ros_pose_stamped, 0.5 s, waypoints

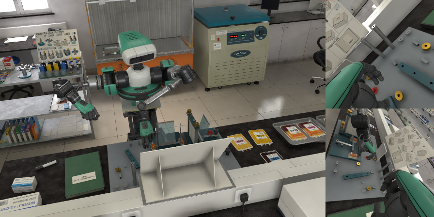R 430 -331 310, 0 1 -100, 53 85 1, 16, tips 17 25 106, 17 69 108, 6 43 74, -10 40 66, -22 39 60. L 489 -39 128, 0 8 -100, -100 8 0, 41, tips 15 -19 124, 24 -75 125, 6 -74 125, -10 -40 66, -21 -39 59. Base. Camera 1816 -171 1187, -84 15 -52, 21 98 -4
right_pose: {position: {x: 0.4300, y: -0.3306, z: 0.3096}, orientation: {x: 0.275, y: 0.961, z: 0.006, w: 0.000}}
right_gripper: {position: 0.0157}
right_thumb: {thumb_x: 0.0173, thumb_y: 0.0254, thumb_z: 0.1064}
right_index: {index_x: 0.0170, index_y: 0.0687, index_z: 0.1075}
right_middle: {middle_x: 0.0063, middle_y: 0.0435, middle_z: 0.0739}
right_ring: {ring_x: -0.0096, ring_y: 0.0405, ring_z: 0.0663}
right_little: {little_x: -0.0216, little_y: 0.0393, little_z: 0.0599}
left_pose: {position: {x: 0.4888, y: -0.0392, z: 0.1284}, orientation: {x: -0.678, y: 0.733, z: 0.029, w: 0.030}}
left_gripper: {position: 0.0408}
left_thumb: {thumb_x: 0.0152, thumb_y: -0.0187, thumb_z: 0.1242}
left_index: {index_x: 0.0236, index_y: -0.0746, index_z: 0.1251}
left_middle: {middle_x: 0.0062, middle_y: -0.0745, middle_z: 0.1251}
left_ring: {ring_x: -0.0097, ring_y: -0.0401, ring_z: 0.0661}
left_little: {little_x: -0.0210, little_y: -0.0391, little_z: 0.0594}
base: {forward: 0.0000, left: 0.0000, turn_left: 0.000}

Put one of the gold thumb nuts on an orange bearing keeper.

right_pose: {position: {x: 0.4298, y: -0.3371, z: 0.3142}, orientation: {x: 0.260, y: 0.966, z: 0.002, w: -0.001}}
right_gripper: {position: 0.0155}
right_thumb: {thumb_x: 0.0165, thumb_y: 0.0254, thumb_z: 0.1064}
right_index: {index_x: 0.0167, index_y: 0.0687, index_z: 0.1075}
right_middle: {middle_x: 0.0063, middle_y: 0.0435, middle_z: 0.0741}
right_ring: {ring_x: -0.0096, ring_y: 0.0405, ring_z: 0.0664}
right_little: {little_x: -0.0215, little_y: 0.0393, little_z: 0.0599}
left_pose: {position: {x: 0.4873, y: -0.0355, z: 0.0542}, orientation: {x: -0.710, y: 0.703, z: 0.030, w: 0.031}}
left_gripper: {position: 0.0411}
left_thumb: {thumb_x: 0.0154, thumb_y: -0.0183, thumb_z: 0.1243}
left_index: {index_x: 0.0238, index_y: -0.0754, index_z: 0.1251}
left_ring: {ring_x: -0.0098, ring_y: -0.0401, ring_z: 0.0666}
left_little: {little_x: -0.0208, little_y: -0.0391, little_z: 0.0594}
base: {forward: -0.0001, left: 0.0000, turn_left: 0.000}
